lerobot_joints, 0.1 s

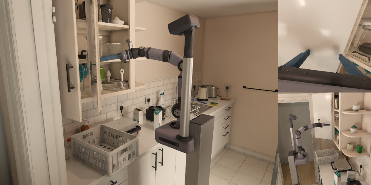R joints -17 -10 92 59 36 119, 507 276 722, 67 72 -17, 74 -68 3, 128. Torso joints 985. Camera -568 1097 782, 65 -73 -21, -74 -67 0
{"j1.pos": -16.6, "j2.pos": -10.3, "j3.pos": 91.5, "j4.pos": 59.1, "j5.pos": 35.7, "j6.pos": 118.9, "grip.pos": 100, "t1.pos": 984.7}

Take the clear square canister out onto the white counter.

{"j1.pos": -13.9, "j2.pos": -9.2, "j3.pos": 90.2, "j4.pos": 60.7, "j5.pos": 34.8, "j6.pos": 117.6, "grip.pos": 100, "t1.pos": 984.7}
